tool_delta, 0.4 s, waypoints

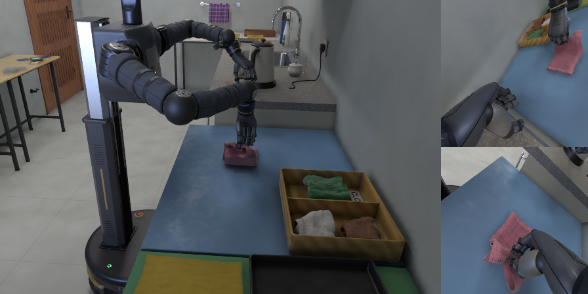R 83 571 1201, -5 93 -36, 14 37 92, 0, tips 16 45 121, 20 60 126, 4 58 125, -13 53 122, -28 54 109. L 109 447 1604, 1 100 0, -78 0 62, 30, tips 15 -24 124, 21 -69 125, 4 -70 125, -13 -70 121, -28 -71 110. Base. Camera 670, 1 43 90, 100 -2 0

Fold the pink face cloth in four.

R500530477530500500500t502519491i500482493m500492497r500499500l500500500 L500500500500500500499t500500500i500500500m500500500r500500500l500500500 B500500500
